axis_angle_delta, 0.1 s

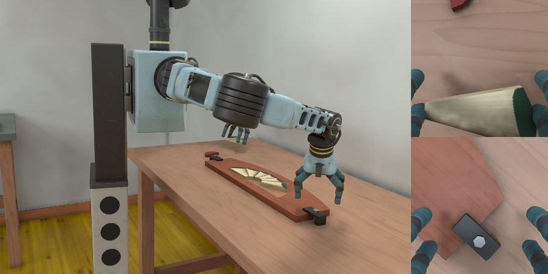R 440 -321 77, 20 26 -94, 81 -59 1, 87, tips 19 -52 131, 19 51 131, -19 52 131, -19 -51 131. L 462 419 59, -32 -9 -94, -26 96 -1, 102, tips 19 59 131, 19 -59 131, -19 -61 130, -19 60 130. Base. Camera -138 -1192 453, 27 94 -22, 96 -27 3

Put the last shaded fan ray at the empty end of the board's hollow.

right gripper: 8.7; thumb: 0.0 0.0 0.0; index: 0.0 0.0 0.0; middle: 0.0 0.0 0.0; ring: 0.0 0.0 0.0
left position: 0.0 0.0 0.5; rotation: -0.28 0.91 0.29 0.1; gripper: 10.2; thumb: 0.0 0.0 0.0; index: 0.0 0.0 0.0; middle: 0.0 1.1 0.2; ring: 0.0 -1.0 0.2
